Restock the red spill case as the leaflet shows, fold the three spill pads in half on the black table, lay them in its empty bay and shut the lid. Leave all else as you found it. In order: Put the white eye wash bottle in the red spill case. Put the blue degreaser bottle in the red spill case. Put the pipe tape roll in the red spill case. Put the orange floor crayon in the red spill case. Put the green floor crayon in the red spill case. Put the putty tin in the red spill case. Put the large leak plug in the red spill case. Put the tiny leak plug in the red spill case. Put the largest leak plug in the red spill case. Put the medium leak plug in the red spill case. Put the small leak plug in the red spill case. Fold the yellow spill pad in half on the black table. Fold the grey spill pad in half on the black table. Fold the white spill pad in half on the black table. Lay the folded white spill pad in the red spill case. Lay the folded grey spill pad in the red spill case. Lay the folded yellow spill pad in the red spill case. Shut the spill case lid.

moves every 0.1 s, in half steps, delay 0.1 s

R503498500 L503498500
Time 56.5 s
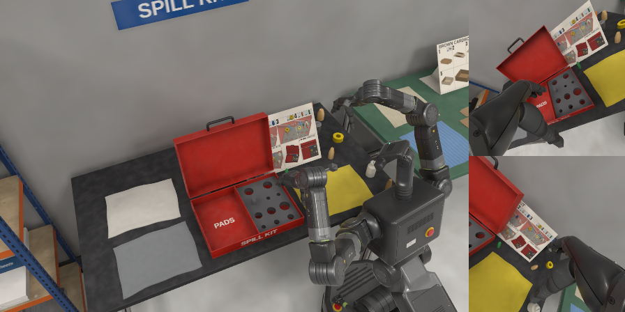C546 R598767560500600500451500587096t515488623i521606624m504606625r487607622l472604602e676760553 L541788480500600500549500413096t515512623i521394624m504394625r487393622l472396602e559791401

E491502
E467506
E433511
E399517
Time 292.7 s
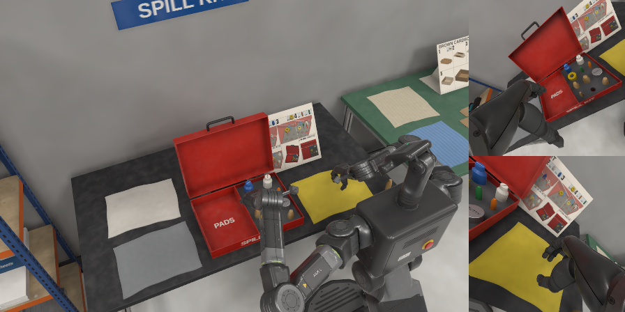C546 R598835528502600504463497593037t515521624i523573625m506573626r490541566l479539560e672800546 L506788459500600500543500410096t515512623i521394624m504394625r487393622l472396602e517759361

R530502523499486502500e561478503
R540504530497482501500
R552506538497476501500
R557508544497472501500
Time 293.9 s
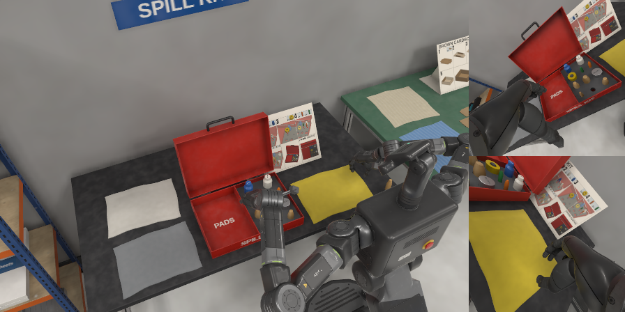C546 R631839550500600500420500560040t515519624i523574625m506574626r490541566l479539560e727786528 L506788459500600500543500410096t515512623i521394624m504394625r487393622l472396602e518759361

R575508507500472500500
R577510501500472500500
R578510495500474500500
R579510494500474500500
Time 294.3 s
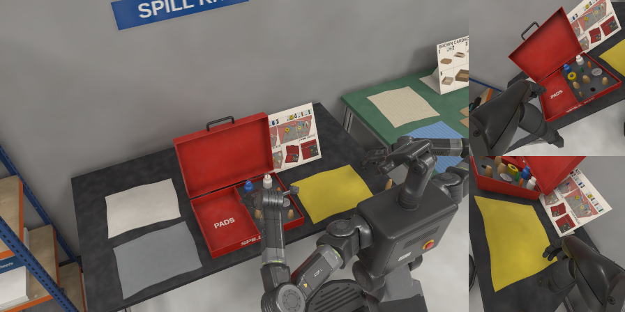C546 R643841550500600501412499547040t515519624i523574625m506574626r490541566l479539560e739781516 L506788459500600500543500410096t515512623i521394624m504394625r487393622l472396602e518759361

R579510491498472499500
R578510493498472499500
R569508494500476500500
R559508495500480500500
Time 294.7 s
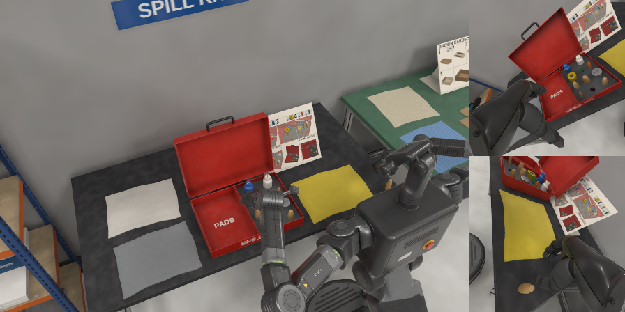C546 R660843548500600500404499530040t515519624i523574625m506574626r490541566l479539560e746775504 L506788459500600500543500410096t515512623i521394624m504394625r487393622l472396602e517759361

R544506496500484500500
R531504497498488499500
hold
R506500502500496500500
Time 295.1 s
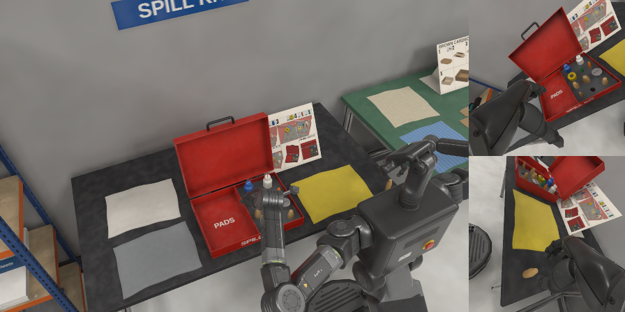C546 R665844547500600500403500523040t515519624i523574625m506574626r490541566l479539560e748773500 L506788459500600500543500410096t515512623i521394624m504394625r487393622l472396602e517759361

hold
hold
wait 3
R497500501
hold
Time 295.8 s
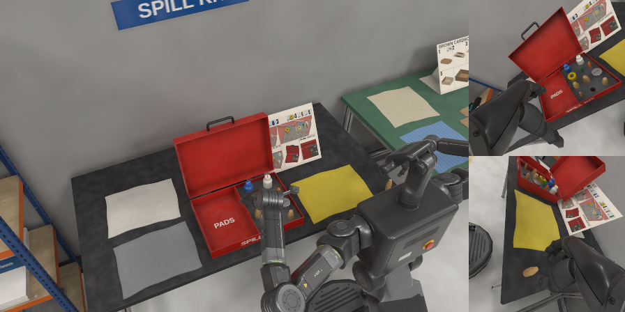C546 R665844547499600500403499522040t515519624i523574625m506574626r490541566l479539560e748773500 L506788459500600500543500410096t515512623i521394624m504394625r487393622l472396602e517759361

hold
hold
R499506502t500501500m500499500
R499512502498500499500i500499500
R498520499
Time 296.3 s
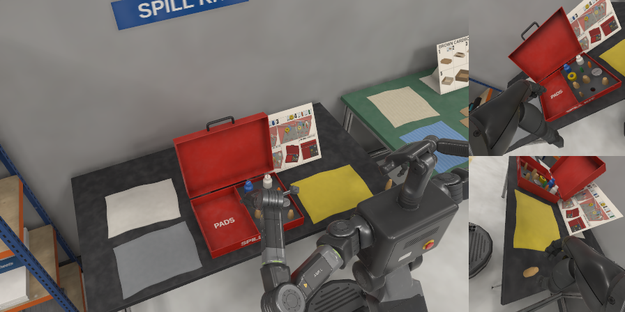C546 R665845547500600500403500522039t515520624i523574625m506574626r490541566l479539560e748773500 L506788459500600500543500410096t515512623i521394624m504394625r487393622l472396602e517759361

R498526499
R500534500
R499538502500502500500
R499542502
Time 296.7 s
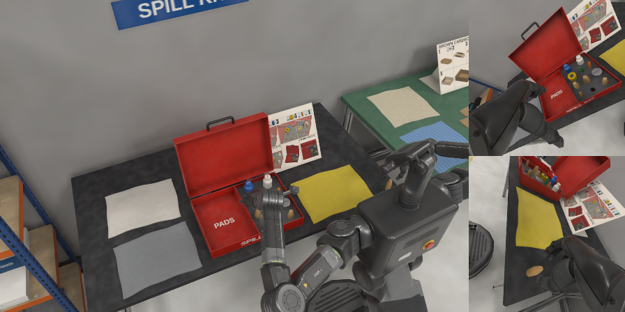C546 R665851547500600500403500523038t515520624i523573625m506574626r490541566l479539560e747774502 L506788459500600500543500410096t515512623i521394624m504394625r487393622l472396602e517759361

R499542502
R499538502
R501532503
R499522502
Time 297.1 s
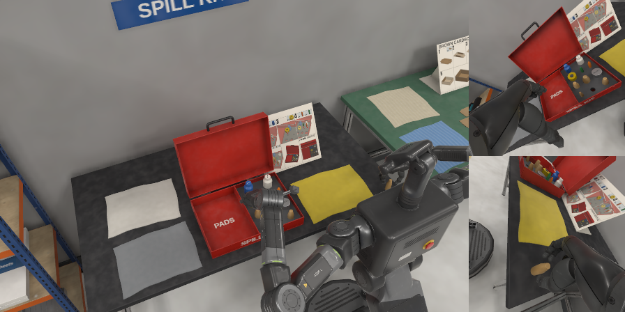C546 R665858547500600500403500523038t515520624i523573625m506574626r490541566l479539560e746776505 L506788459500600500543500410096t515512623i521394624m504394625r487393622l472396602e517759361

R500516500
R499508502
hold
hold
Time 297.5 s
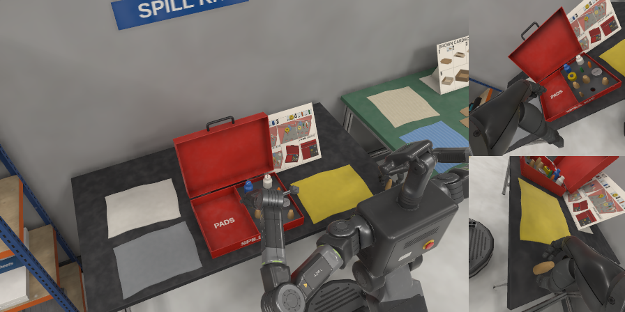C546 R665860547500600500403500523038t515520624i523573625m506574626r490541566l479539560e746777505 L506788459500600500543500410096t515512623i521394624m504394625r487393622l472396602e517759361

hold
Rt500505500i500495500m500494500
R501500503501498498500t500511500i500489500m500488500
Rt500511500i500488500m500487500
R499498502t500511500i500489500m500494499
R499498502t500504500i500495500m500494499
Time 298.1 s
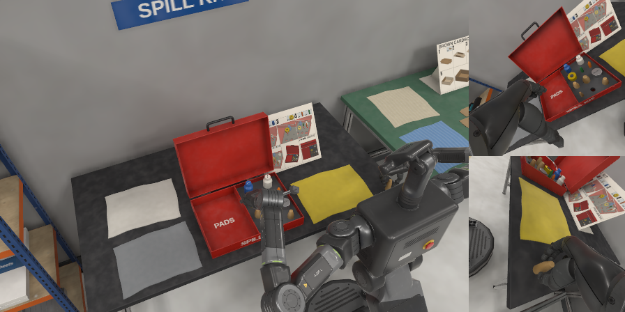C546 R665860547501600500403500522019t515529625i523563626m506563626r490541566l479539560e745777506 L506788459500600500543500410096t515512623i521394624m504394625r487393622l472396602e517759361

Rt500502499i500499499m500497498
Rt501507497i499498498m500494498r500500498l500500498
Rt502513496i499496498m500494497r500500497
Rl501500497
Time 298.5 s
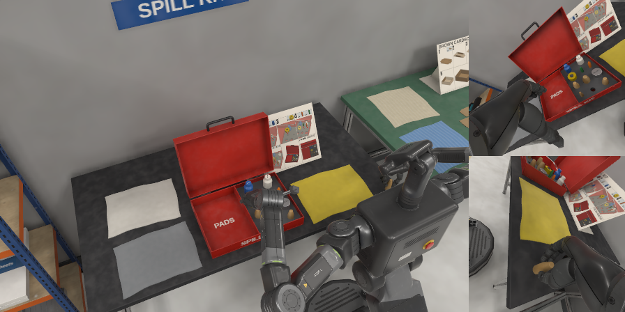C546 R665860547501600500403500522017t515529624i524561625m506561625r490541565l479539559e745777505 L506788459500600500543500410096t515512623i521394624m504394625r487393622l472396602e517759361

Ri499494499m499493498r500500497l501501497
Rr500500497
Rl500500498
Rt500512496r500500497l500500498
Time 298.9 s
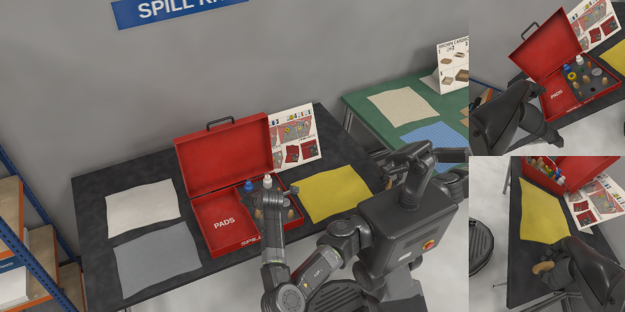C546 R665860547501600500403500522016t516530624i523561626m506561626r490541561l479540556e745777505 L506788459500600500543500410096t515512623i521394624m504394625r487393622l472396602e517759361

hold
Rr500500497l500501498
hold
Rr500501498l500501498
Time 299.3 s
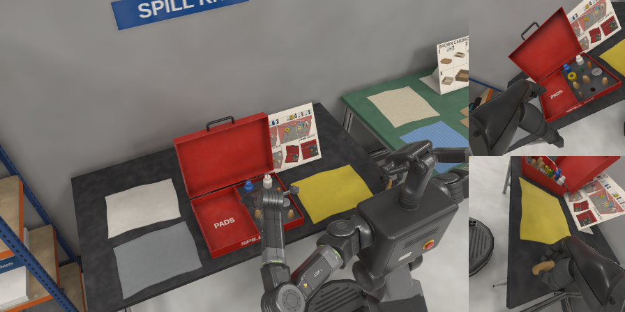C546 R665860547501600500403500522016t515530624i523561626m506561626r490540558l479541553e745777505 L506788459500600500543500410096t515512623i521394624m504394625r487393622l472396602e517759361

R499494502
R499482502
R499466502r499501499l500501499
R499452502
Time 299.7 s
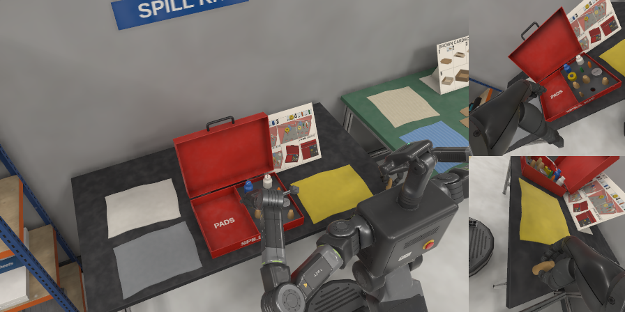C546 R665856547501600500403500522016t515530624i523561626m506561626r490542557l478542552e746776504 L506788459500600500543500410096t515512623i521394624m504394625r487393622l472396602e517759361

R497440501
R493428503t500512497r500501499
R479428503
R459440503497504501500
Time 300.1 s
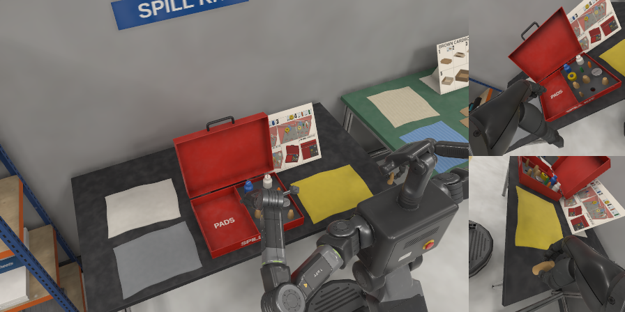C546 R663843547501600501403500522016t515530624i523561626m506561626r490543556l478542551e747773502 L506788459500600500543500410096t515512623i521394624m504394625r487393622l472396602e517759361

R436458505497506501500
R421470506500506500500
R413478506500506500500
R411478507500506500500e457524570
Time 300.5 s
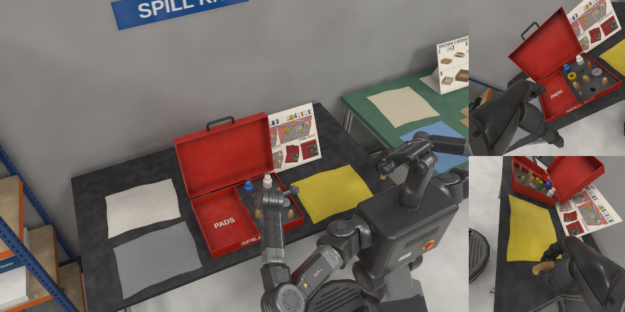C546 R650838547500600500403500526016t515530624i523561625m506561626r490543556l478542551e743778510 L506788459500600500543500410096t515512623i521394624m504394625r487393622l472396602e517759361

R409478506500506500500e450518573
R411478507502506501500
R412482501
R413484496499504502500
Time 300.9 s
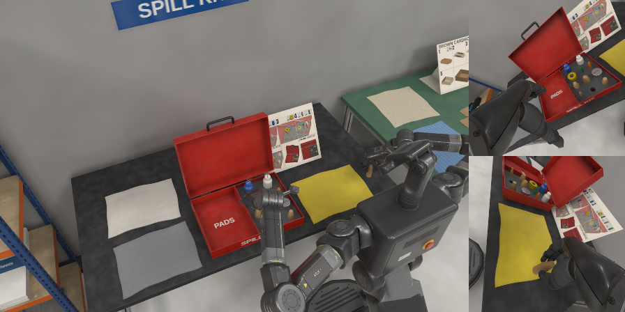C546 R631834548500600500405500530016t515530624i523561625m506561626r490543556l478542551e732781524 L506788459500600500543500410096t515512623i521394624m504394625r487393622l472396602e518759361

R413486486
R415490476
R418494468
R418496464502498501500
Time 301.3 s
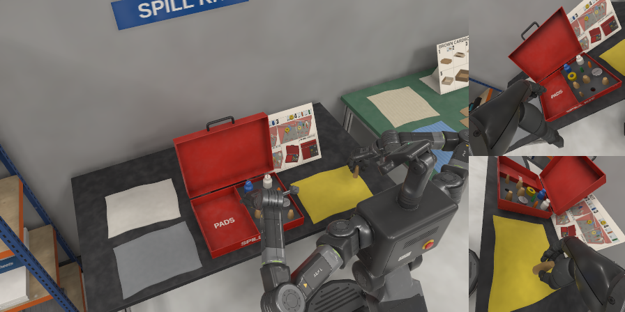C546 R617832543500600499405500531016t515530624i523561625m506561626r490543556l478542551e719785535 L506788459500600500543500410096t515512623i521394624m504394625r487393622l472396602e518759361

R418496464e420510547
R417496462500496500500
R418496464
R419498462500496500500
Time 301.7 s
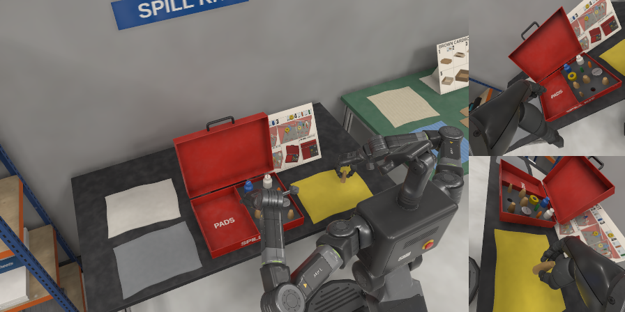C546 R599832535500600500404500529016t515530624i523561625m506561626r490543556l478542551e702787543 L506788459500600500543500410096t515512623i521394624m504394625r487393622l472396602e518759361

R418496464
R421496463
R419496462500498500500
R419496462e402500513
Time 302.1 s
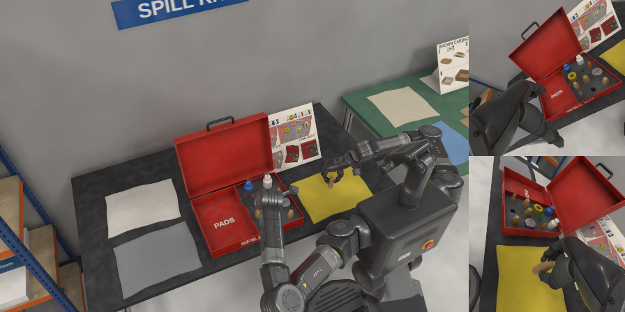C546 R586831528500600500404500527016t515530624i523561625m506561626r490543556l478542551e684790548 L506788459500600500543500410096t515512623i521394624m504394625r487393622l472396602e517759361

R418496464500496500500
R418494464
R421496463
R419496462502498501500
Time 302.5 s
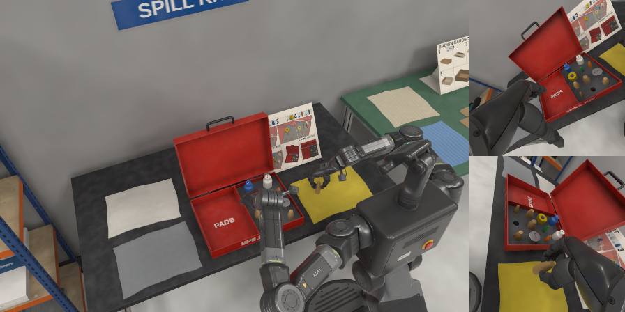C546 R570831520501600500403501526016t515530624i523561626m506561626r490543556l478542551e665790548 L506788459500600500543500410096t515512623i521394624m504394625r487393622l472396602e518759361

R421496463
R419498462
R419498462499498502500e411496478
R419502462e416496474
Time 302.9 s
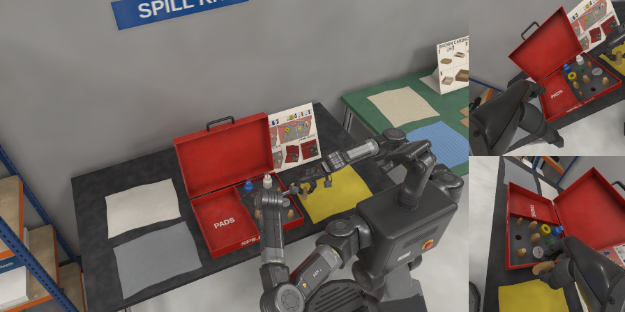C546 R552831512501600500403501524016t515530624i523561626m506561626r490543556l478542551e648790544 L506788459500600500543500410096t515512623i521394624m504394625r487393622l472396602e517759361

R421502463e415496469
R419504462e418494464
R423508464e419486462
R424510465
